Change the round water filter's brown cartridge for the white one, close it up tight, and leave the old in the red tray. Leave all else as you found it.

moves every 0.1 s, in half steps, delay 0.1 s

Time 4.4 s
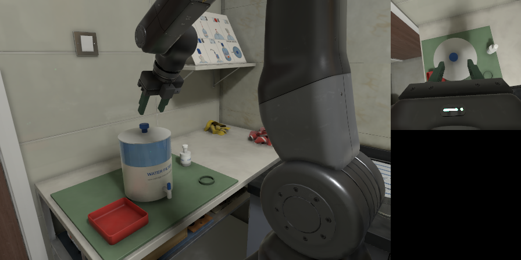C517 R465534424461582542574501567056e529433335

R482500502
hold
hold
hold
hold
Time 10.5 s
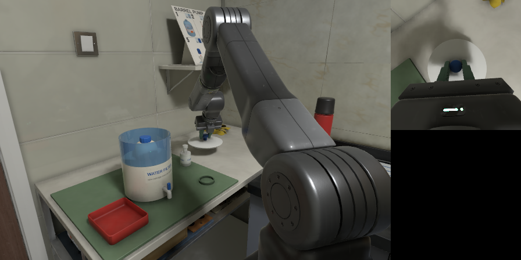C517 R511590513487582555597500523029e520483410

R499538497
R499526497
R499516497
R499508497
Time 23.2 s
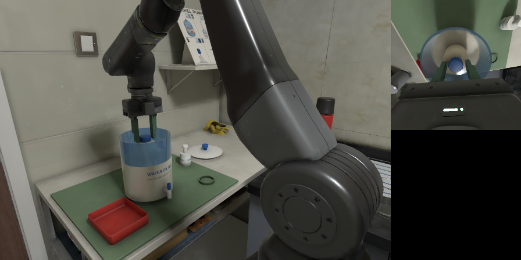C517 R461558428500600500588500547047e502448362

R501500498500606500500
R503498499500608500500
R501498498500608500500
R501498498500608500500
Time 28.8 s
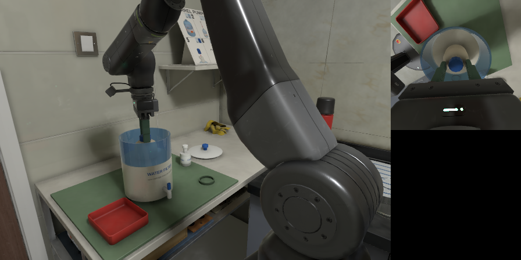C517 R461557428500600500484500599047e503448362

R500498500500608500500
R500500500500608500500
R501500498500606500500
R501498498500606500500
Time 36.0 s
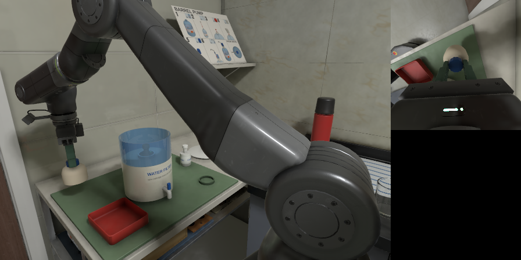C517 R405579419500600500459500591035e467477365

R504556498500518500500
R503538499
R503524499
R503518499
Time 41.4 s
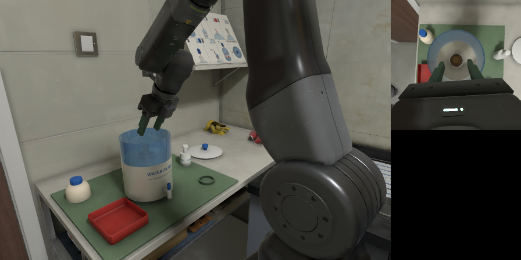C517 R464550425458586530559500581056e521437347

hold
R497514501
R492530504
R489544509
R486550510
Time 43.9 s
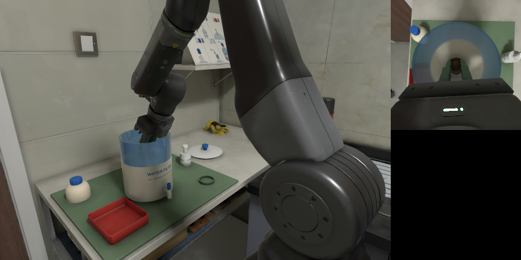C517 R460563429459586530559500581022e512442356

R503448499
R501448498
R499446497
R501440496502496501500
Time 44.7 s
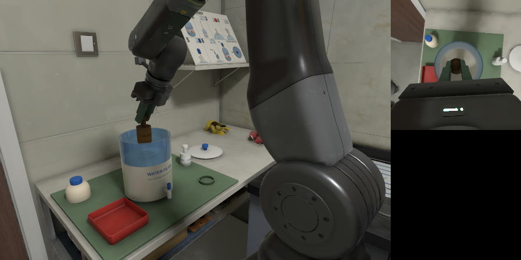C517 R459538425456586527552500585022e525435341

R477460414500480500500
R476484404500480500500
R474500400500480500500
R474520400499480502500
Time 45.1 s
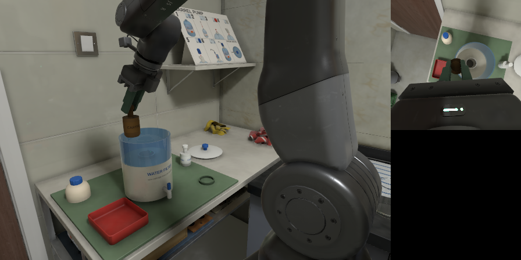C517 R454531406453586520539499592022e531432330

R476536404497480501500
R477550416498480499500
R482562431500480500500
R490576454500482500500
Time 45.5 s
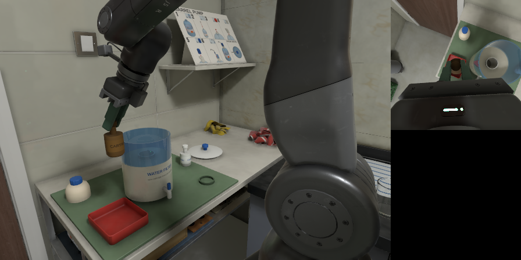C517 R448539387451586513525500597022e530432329

R497584476500482500500
R500592490500482500500
R499594497500482500500
R501584498498484499500
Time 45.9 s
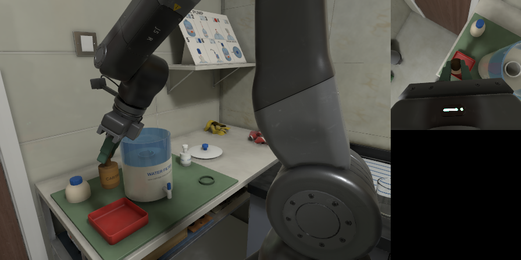C517 R447559382449586506511500599022e516436338

R501566498498488499500
R503544499500494500500
R503528499
R504512498
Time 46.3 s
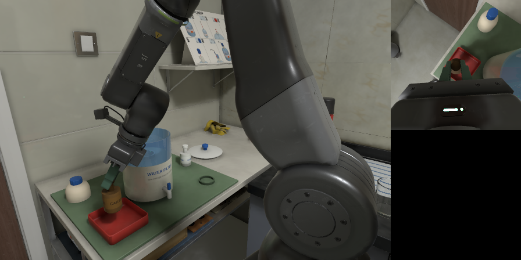C517 R446572382449586502504500600022e507440345

hold
hold
hold
R500512500
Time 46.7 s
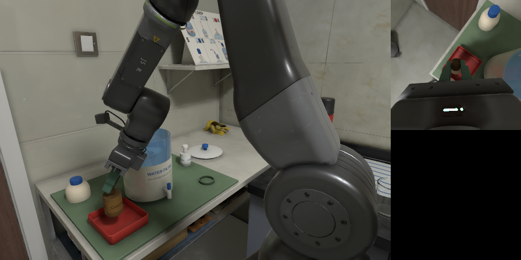C517 R447573381449586502504500600022e507440345

R500528500
R500536500
R502536501
R502528501
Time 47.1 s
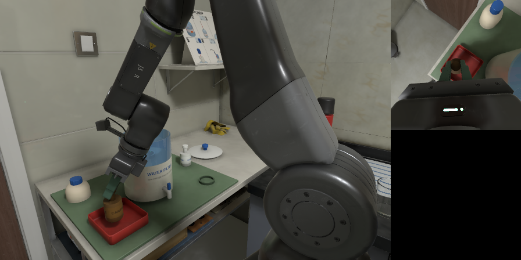C517 R446579381449586502504500600022e502444350

R501520498
R501516498
R501514498
R503508499
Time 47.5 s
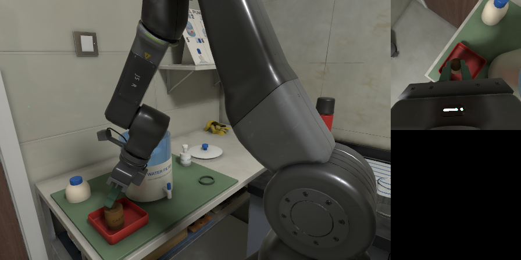C517 R446584382449586502504500600022e499446353

hold
hold
R501502498500498500534
hold
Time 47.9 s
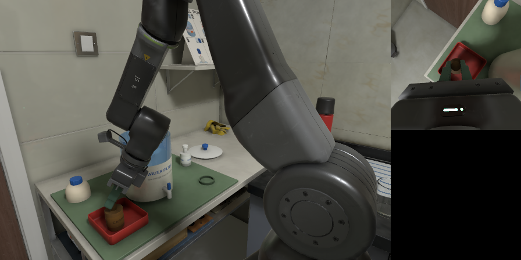C517 R446584382449586502504500600022e499446353

R501500498
hold
hold
hold
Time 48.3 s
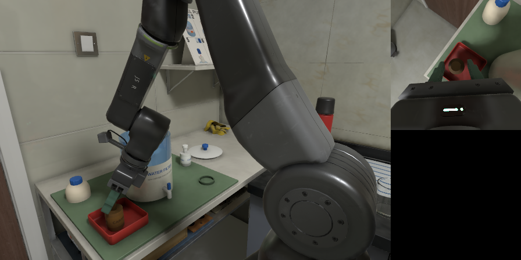C517 R446584381449586502504500600056e499446353

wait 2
R503480499
R503462499500502500500
R503446499500504500500
R500438500500506500500
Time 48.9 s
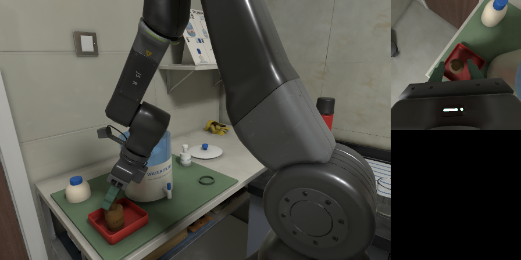C517 R447579382449586502504500600056e504443348

R500420500500512500500
R502406504500518500500
R508404513500522500500
R515414527500522500500
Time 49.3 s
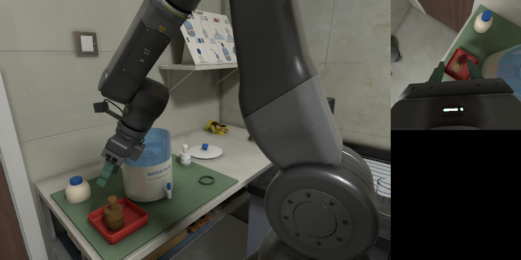C517 R447561382450586507514500599056e518435336

R524424550500522500500
R533434572500524500500
R541448589502524501500
R545462594502524501500
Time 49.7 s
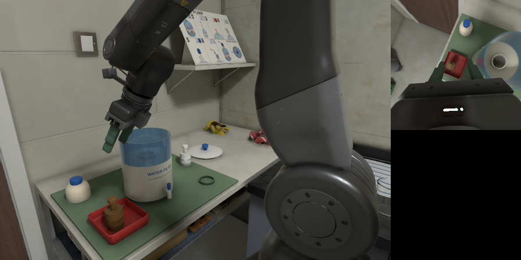C517 R453545395452586516531500595056e527433333

R545472597500524500500
R547480598500524500500
R547488601500524500500
R549492602501524498500
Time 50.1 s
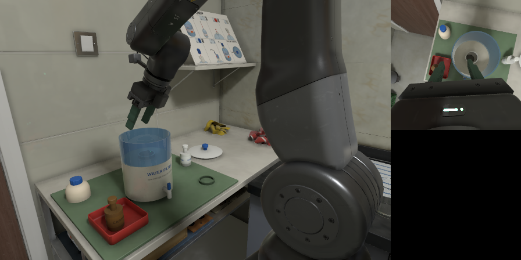C517 R463540416455586524548501588056e527434339

R548498599501524498500
R548504599502524501500
R548510599502524501500
R548514599501524498500
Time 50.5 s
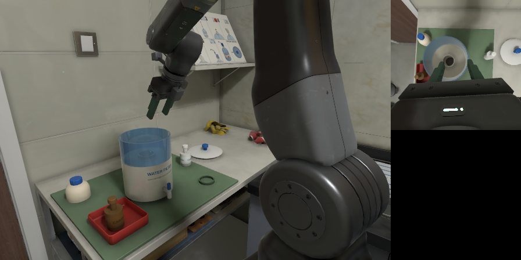C517 R472540435459586531561501580056e526436346

R548522596501524498500
R547530593502524501500
R545540589502524501500
R543550583500524500500
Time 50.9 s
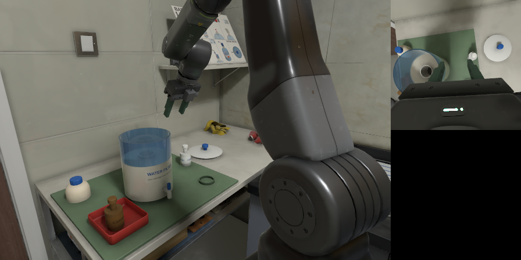C517 R483544456465586537574501567056e523441360

R534564567501522498500
R525572549503522499500
R515572527502518501500
R507564507500514500500
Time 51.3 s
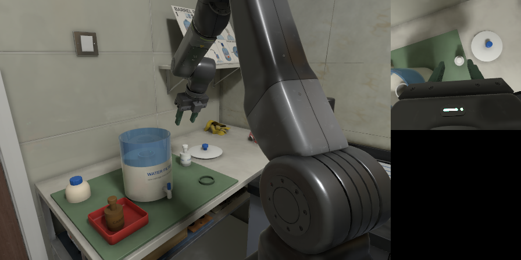C517 R491558472472586543584500554056e520449375

R501548498501508498500
R499530497
R501514498
hold
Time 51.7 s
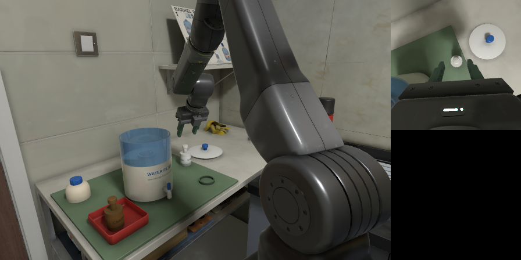C517 R491570473475586545588500548056e517454381

hold
hold
hold
R497514501
R495530504
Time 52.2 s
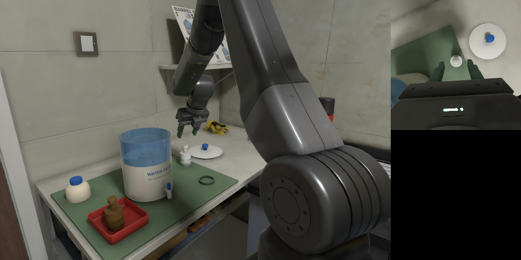C517 R492570473475586545588500548056e517454381

R492542509
R492544512
R493542510
R494534508
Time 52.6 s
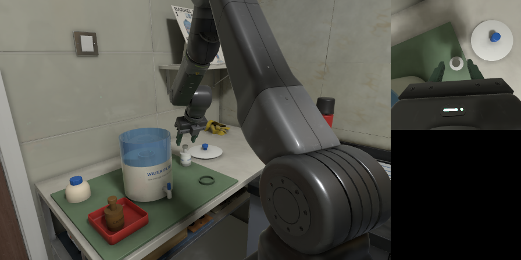C517 R490581476475586545588500548056e513460388

R495524507
R497518505
hold
hold
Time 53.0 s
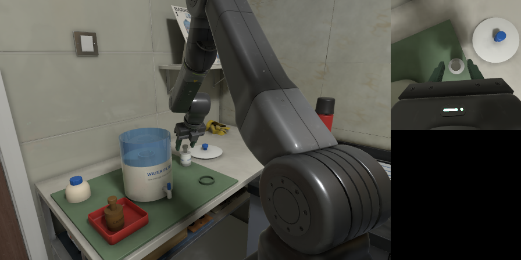C517 R489585477475586545588500548056e512464391

hold
R501498498500502500460
R501500498500502500460
R499500497500500500460
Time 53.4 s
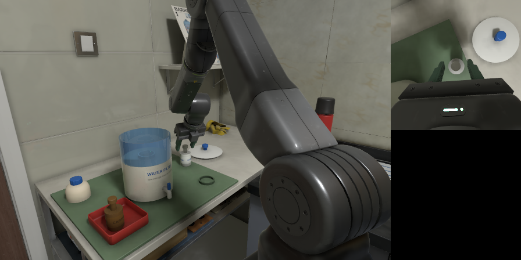C517 R489585477476586545588500548056e512463391

hold
hold
hold
hold
R501498498500500500461
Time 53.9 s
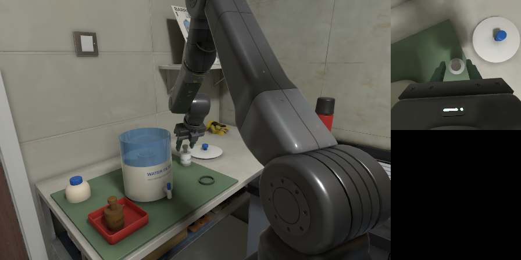C517 R489585477475586545588500548029e512464391

hold
hold
hold
hold
hold
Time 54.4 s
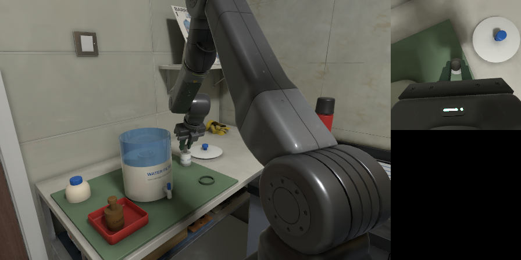C517 R489585477475586545588500548022e512464391

hold
R501480498
R501458498
R499436497502496501500
R499424497502494501500
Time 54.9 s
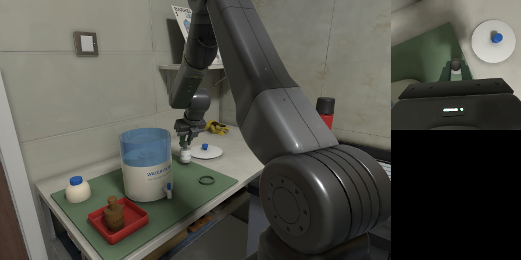C517 R489580477475586545588500548022e513461389

R499408497500492500500
R496400495500490500500
R488398482500490500500
R481400468500490500500
